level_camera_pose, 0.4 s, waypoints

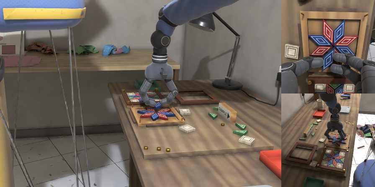R 80 440 1241, 0 100 0, -99 0 -15, 19, tips 0 -22 158, 15 21 161, -15 17 160. Camera 497, 1 30 95, 100 -3 0
R520610560500600500401500485019t500500500i500500500m500500500

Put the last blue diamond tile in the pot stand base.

R520613561501600498402501482004t500502499i500496498m500499499
